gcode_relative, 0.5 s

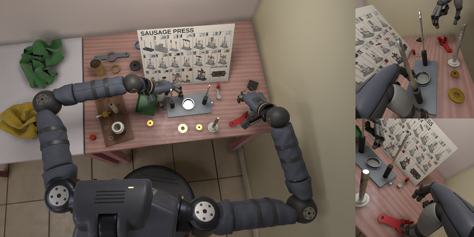R 500 -360 891, -1 0 -100, 88 48 0, 64, tips 15 7 124, 24 86 125, 7 86 125, -10 40 66, -22 39 60. L 504 -52 836, -29 -32 -90, -71 70 -2, 78, tips 15 0 125, 24 -93 126, 6 -93 125, -10 -41 65, -22 -39 59. Base. Camera 150 -136 1869, 26 4 -96, 15 -99 0

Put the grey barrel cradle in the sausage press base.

T2 G91 G1 X22.1 Y36.9 Z43.1 A4.7 B-2.2 C6.6 S77.9
